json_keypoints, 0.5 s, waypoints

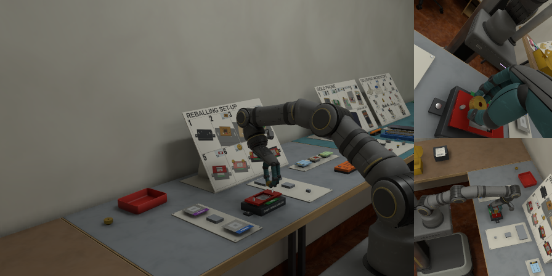R 480 -90 70, 0 0 -100, -94 34 0, 17, tips 12 24 104, 18 54 105, 3 54 105. Base. Camera -229 838 487, 71 -67 -23, -69 -72 -5
{"arm": {"points": [480.1, -90.5, 189.6, 497.3, -96.3, 69.5, 462.3, -83.7, 69.7], "thumb": [12.5, 24.2, 104.1], "index": [18.1, 53.7, 104.8], "middle": [3.4, 54.2, 104.8]}, "base": [0.0, 0.0, 0.000]}

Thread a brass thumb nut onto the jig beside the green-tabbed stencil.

{"arm": {"points": [480.7, -98.0, 182.3, 491.7, -101.7, 62.3, 469.9, -95.0, 62.3], "thumb": [15.5, 41.2, 99.1], "index": [17.3, 43.0, 101.1], "middle": [4.1, 48.7, 102.6]}, "base": [0.1, 0.0, 0.000]}
